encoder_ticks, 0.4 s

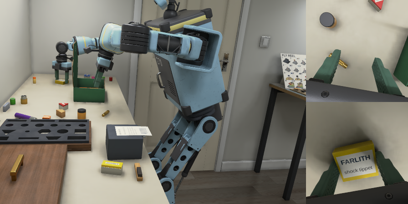R joints 99 41 -87 47 87 -80 132, 620 -442 17, 0 1 -100, -81 58 0, 61. L joints 119 34 -97 121 78 -84 88, 443 109 138, 26 0 -96, 0 -100 0, 56. Torso joints 448. Base. Camera 530 1358 434, -27 -92 -28, -96 25 9
3179,2512,1062,2583,3035,1136,3546,61,3397,2433,947,3426,2938,1093,3052,56,448,0,0,2048

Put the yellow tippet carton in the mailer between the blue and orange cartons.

3207,2528,1071,2613,3031,1100,3560,58,3397,2433,947,3426,2937,1093,3052,56,448,0,0,2048
